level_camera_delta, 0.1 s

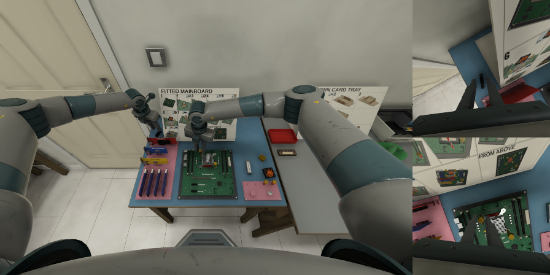R -29 650 422, 0 100 0, 92 0 -39, 25. L -293 666 584, 7 98 20, 94 0 -35, 29. Base. Head 0 52. Camera 722, 0 79 61, 100 0 0

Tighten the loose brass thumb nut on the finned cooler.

R500500500500499500500 L500500500500500500500
